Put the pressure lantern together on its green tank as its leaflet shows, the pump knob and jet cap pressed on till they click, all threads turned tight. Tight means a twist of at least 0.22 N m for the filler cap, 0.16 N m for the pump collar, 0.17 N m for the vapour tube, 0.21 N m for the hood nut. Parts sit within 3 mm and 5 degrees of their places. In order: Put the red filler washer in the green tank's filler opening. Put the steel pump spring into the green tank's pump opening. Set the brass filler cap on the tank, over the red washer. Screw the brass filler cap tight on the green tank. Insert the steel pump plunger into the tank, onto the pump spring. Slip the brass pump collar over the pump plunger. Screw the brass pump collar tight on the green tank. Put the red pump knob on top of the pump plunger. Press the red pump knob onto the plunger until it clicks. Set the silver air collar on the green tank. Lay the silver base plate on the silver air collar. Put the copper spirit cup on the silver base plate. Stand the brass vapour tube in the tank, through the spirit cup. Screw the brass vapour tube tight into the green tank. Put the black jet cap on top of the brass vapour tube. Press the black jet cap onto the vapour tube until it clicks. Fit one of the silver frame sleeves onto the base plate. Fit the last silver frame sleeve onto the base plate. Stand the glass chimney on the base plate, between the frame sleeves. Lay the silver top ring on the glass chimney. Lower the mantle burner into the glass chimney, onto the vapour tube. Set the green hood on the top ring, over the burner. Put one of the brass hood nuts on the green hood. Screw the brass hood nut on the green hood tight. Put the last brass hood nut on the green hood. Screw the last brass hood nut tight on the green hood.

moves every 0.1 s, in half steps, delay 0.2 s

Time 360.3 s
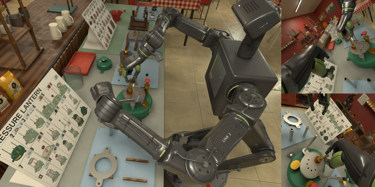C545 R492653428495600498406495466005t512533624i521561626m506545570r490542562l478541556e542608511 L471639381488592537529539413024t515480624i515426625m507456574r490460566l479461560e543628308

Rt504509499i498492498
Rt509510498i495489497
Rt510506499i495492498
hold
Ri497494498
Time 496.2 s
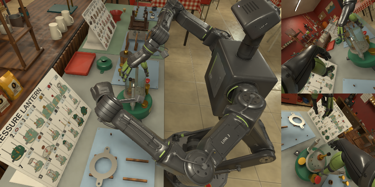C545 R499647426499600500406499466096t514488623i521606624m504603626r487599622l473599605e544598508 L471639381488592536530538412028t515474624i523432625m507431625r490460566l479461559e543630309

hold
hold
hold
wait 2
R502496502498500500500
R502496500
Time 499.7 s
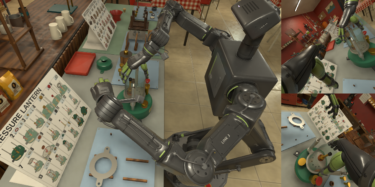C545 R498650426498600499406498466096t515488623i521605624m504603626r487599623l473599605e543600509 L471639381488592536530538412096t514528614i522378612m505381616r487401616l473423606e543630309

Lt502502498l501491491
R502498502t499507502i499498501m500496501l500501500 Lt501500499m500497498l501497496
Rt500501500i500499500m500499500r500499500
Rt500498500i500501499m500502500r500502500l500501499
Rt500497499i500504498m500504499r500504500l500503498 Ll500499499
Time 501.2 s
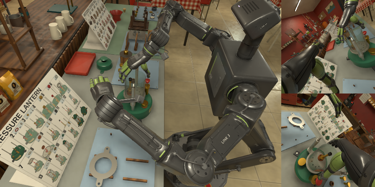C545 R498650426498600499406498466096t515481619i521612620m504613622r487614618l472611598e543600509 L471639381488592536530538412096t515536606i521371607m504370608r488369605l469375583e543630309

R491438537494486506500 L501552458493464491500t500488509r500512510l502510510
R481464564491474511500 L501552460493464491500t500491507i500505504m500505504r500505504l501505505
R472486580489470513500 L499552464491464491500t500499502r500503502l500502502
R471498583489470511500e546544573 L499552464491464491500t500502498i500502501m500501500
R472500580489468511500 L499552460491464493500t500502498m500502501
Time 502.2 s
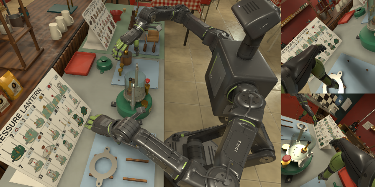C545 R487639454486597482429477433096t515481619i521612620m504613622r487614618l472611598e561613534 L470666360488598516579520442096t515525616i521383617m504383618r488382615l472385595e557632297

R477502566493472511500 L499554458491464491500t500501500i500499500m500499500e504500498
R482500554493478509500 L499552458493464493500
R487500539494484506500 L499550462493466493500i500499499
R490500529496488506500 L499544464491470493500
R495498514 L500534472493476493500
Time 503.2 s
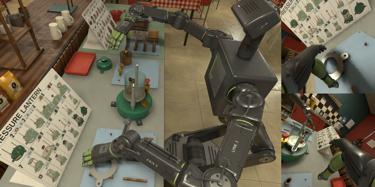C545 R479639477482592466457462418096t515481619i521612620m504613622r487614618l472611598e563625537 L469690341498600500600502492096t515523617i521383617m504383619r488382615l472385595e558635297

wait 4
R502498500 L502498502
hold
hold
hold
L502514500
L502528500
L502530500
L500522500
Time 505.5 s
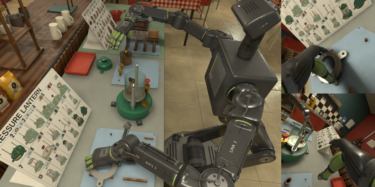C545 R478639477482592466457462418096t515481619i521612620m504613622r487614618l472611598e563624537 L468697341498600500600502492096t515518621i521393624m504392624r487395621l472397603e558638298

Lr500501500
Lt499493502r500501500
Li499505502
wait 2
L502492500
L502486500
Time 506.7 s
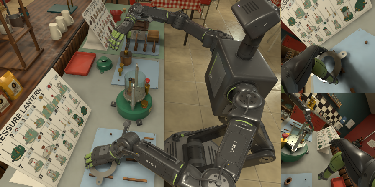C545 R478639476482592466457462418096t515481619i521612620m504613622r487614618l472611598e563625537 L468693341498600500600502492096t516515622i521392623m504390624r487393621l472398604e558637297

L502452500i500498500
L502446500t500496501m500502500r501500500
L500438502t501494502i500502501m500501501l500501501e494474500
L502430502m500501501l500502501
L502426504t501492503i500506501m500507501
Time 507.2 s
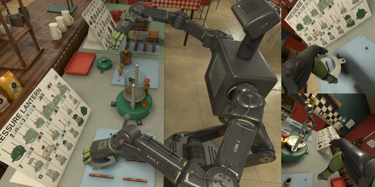C545 R478639477482592466457462418096t515481619i521612620m504613622r487614618l472611598e563624537 L468680341498600500600503492096t514511623i521397625m504394624r488390620l472398604e558633297

L505430508t500499501i500501500m500503500r499504501
L503456508t500497501i500496499m500499500r499508501
Lt500494501i500495499m500499501l500499500
Lt500494501
Lm500501500
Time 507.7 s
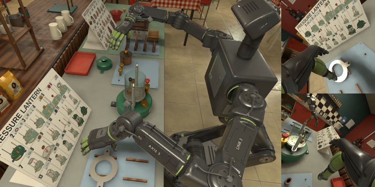C545 R479639477482592466457462418096t515481619i521612620m504613622r487614618l472611598e563625537 L469665342498600500600502492091t515505625i521401626m504396625r487397621l472400605e557628297

L504520496t500503499i500497499m500498499r500498500l500497499
L505554490t500513496i500490496m500492496r500491497l500494497
L505572488t497521493i500485493m500487494r500486495l499487491
L505574486t499519492i500487493m500489494r500487494l500490493
L505566488
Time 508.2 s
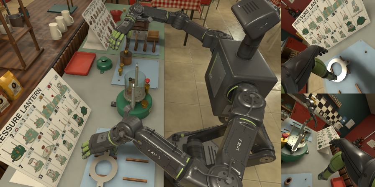C545 R479639477482592466457462418096t515481619i521612620m504613622r487614618l472611598e563625537 L469673341498600500600502492096t515508624i521394624m504392623r487393620l472396602e558630296

L503554490t502504497l500496497
L503538492t501501499l499497497
L504526496
L502514498
hold
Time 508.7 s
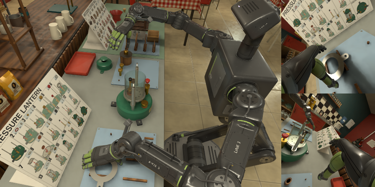C545 R478639477482592466457462418096t515481619i521612620m504613622r487614618l472611598e563625537 L469689338498600500600502492096t515523617i521383618m504383619r487382615l472387596e560635296

L502500500
hold
hold
L502514500
L500530502500498500500
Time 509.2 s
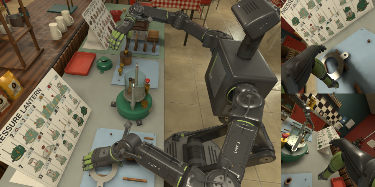C545 R478639477482592466457462418096t515481619i521612620m504613622r487614618l472611598e563625537 L469690338498600500600502492096t515523617i521383618m504383619r487382615l472388597e560635296

L500530502
L502522500
L502510502500500502500
hold
hold
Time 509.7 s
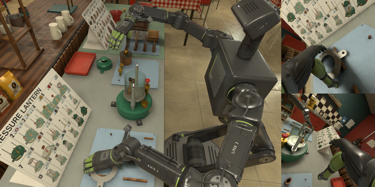C545 R478639477482592466457462418096t515481619i521612620m504613622r487614618l472611598e563625537 L469697338498600500600502493096t515523617i521383618m504383619r487382615l472388597e560637296

hold
Lt500492505i500513507m500511507r500510507l500510507
Lt500489506
Lt500490505i500514506m500512505r500512505l500508505
Lt500495502i500501500m500500499l500502501
Lt500493502i500502500m500500499
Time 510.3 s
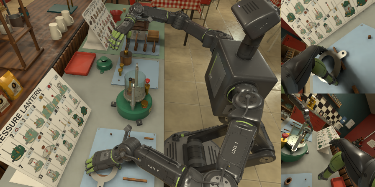C545 R478639477482592466457462418096t515481619i521612620m504613622r487614618l472611598e563625537 L469697338497600500600503493096t515518620i521391623m504390624r487390620l472396602e560638296

Lt500491502
hold
Li500504502m500503501r501504501
Lt498496501
hold
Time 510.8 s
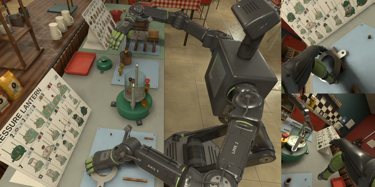C545 R478639477482592466457462418096t515481619i521612620m504613622r487614618l472611598e563625537 L469697338497600500600503493096t516514622i521391622m504389623r487393621l472398604e560638296

hold
L502492500
L502484500t497496501
L502478500
L502474500e500488498
L500468500e500486498
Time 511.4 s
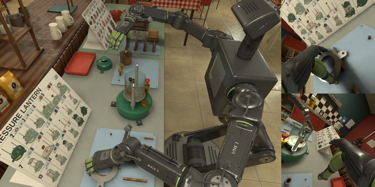C545 R478639477482592466457462418096t515481619i521612620m504613622r487614618l472611598e563625537 L469696338497600500600503493096t516515621i521391623m504390624r487393621l472398603e560637296

L500464500e500486498
L502458500
L502452502
L502442502
L500434500
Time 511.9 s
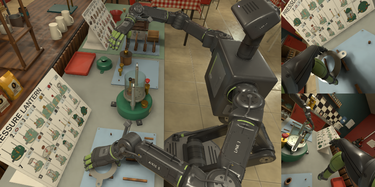C545 R478640477482592466457462418096t515481619i521612620m504613622r487614618l472611598e563625537 L469688338497600500600503493096t515516621i521392623m504390624r487393621l472398603e560634296

L502430502
L502426504
L505424510
L506426520
L510432529
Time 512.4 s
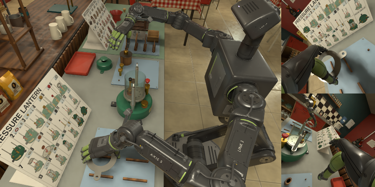C545 R478639477482592466457462418096t515481619i521612620m504613622r487614618l472611598e563625537 L469670338497600501600503493096t515516621i521392623m504390624r487393621l472398603e560629295

L513436537
Re498500500 L516444547e477476514
L518450555
L521458559
L523464562t500496501i499504501
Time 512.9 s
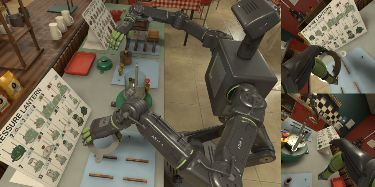C545 R478639477482592466457462418096t515481619i521612620m504613622r487614618l472611598e563625537 L471654345497600501600503493096t515516621i521392623m504390624r487393621l472398603e556624298

L523470566498502500500
L524474568
L524478568
L524480568e469480533
L524482568
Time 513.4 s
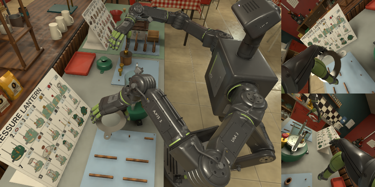C545 R478639477482592466457462418096t515481619i521612620m504613622r487614618l472611598e563625537 L478644364497600500600503492096t516516621i521392623m504390624r487394621l472398603e548620304

L523482562
L515488539t497496501
hold
L502498498502502500500
hold
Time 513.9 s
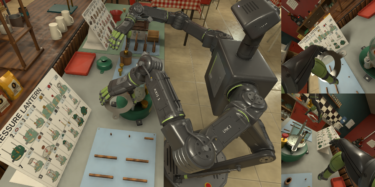C545 R478639477482592466457462418096t515481619i521612620m504613622r487614618l472611598e563625537 L483640381497600499600503492096t516516621i521392623m504390624r487394621l472398603e540616313

L502498498500500500500
hold
L502496506
L510490529
L520484555
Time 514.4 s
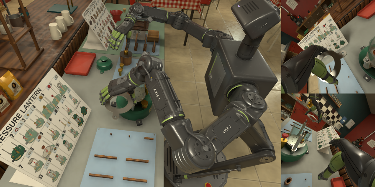C545 R478639477482592466457462418096t515481619i521612620m504613622r487614618l472611598e563625537 L483640381497600500600503492096t515516621i521392623m504390624r487394621l472398603e540617313

L526482568
L526482570500502500500
L524480570e472474554
L524480568
L526482568
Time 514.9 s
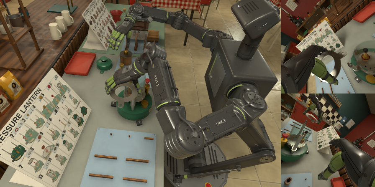C545 R478640477482592466457462418096t515481619i521612620m504613622r487614618l472611598e563625537 L488637395497600500600503491096t515516621i520392623m504390624r487394621l472398603e534613322

L525482566500502500500
L523482566
L523484564
L523486560
L520490553
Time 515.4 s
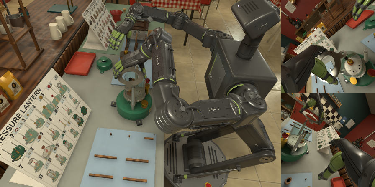C545 R478639477482592466457462418096t515481619i521612620m504613622r487614618l472611598e563625537 L494632414497600500599502490096t515516621i520392623m504390624r487394621l472398603e527607339

L515502539
L510516525
L507522515
L507520507e498504506
L504516504500502500500
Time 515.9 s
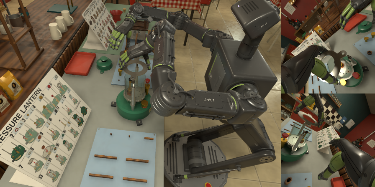C545 R479639477482592466457462418096t515481619i521612620m504613622r487614618l472611598e563625537 L498632428497600499599502490096t515516621i520392623m504390624r487394621l472398603e525605351

L504512500
hold
hold
L502498498t499495501i501503501m500502500
hold
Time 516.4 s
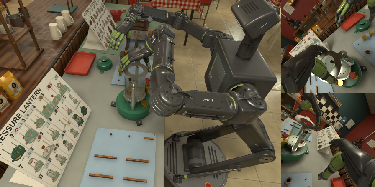C545 R478639477482592466457462418096t515481619i521612620m504613622r487614618l472611598e563625537 L499637429498600499599502489096t515516621i520392623m504390624r487394621l472398603e524607352

L502498498
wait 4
L502498496
hold
L502498496
hold
hold
hold
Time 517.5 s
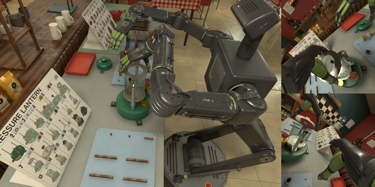C545 R478639477482592466457462418096t515481619i521612620m504613622r487614618l472611598e563625537 L498637429498600499599502489096t516515621i521392623m504390623r487393621l472398603e524607351

L502500498502498500500
L502504496
L502504496
L502504498
L504504498
L504504498
L502504498t497496501i499504502m501503501
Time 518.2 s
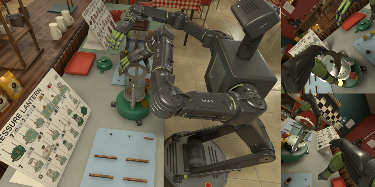C545 R478639477482592466457462418096t515481619i521612620m504613622r487614618l472611598e563625537 L498639429498600500600502490096t516515621i521392623m504390623r487393621l472398603e524608351

L502502498
L502502498
L502502498
L502504498
hold
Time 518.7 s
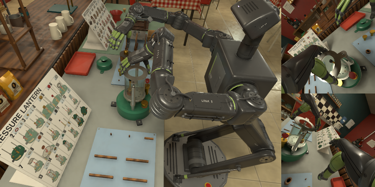C545 R478639477482592466457462418096t515481619i521612620m504613622r487614618l472611598e563625537 L498640429498600500599502490096t515516621i521391623m505390624r487394621l472398603e524609351

L502502498
L502502498
L502502496
L502502496
hold
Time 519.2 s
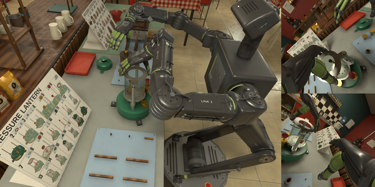C545 R478639477482592466457462418096t515481619i521612620m504613622r487614618l472611598e563625537 L498642429498600500599502490096t515516621i521392623m505390624r487394621l472398603e524610351

L502498498
hold
Lt499496501i500504501m500502500
hold
L504502498
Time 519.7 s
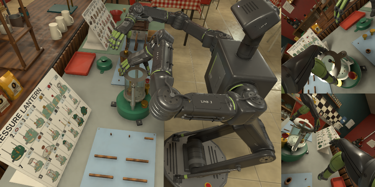C545 R478639477482592466457462418096t515481619i521612620m504613622r487614618l472611598e563625537 L498642429498600500599502490096t515516621i521392623m505390624r487394621l472398603e524610351

L504506498
L502510498
L502510498
L502498498t501494502i500501500m499503501l500501501
hold
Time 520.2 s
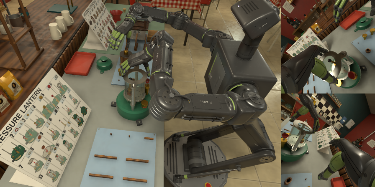C545 R478639477482592466457462418096t515481619i521612620m504613622r487614618l472611598e563625537 L498643429498600500599502490096t515514622i521397625m505392624r488397622l472398603e524611351

hold
Lt500490503i500503501m500506501l500504502
Li500504500l500505502
Lt500490503
hold
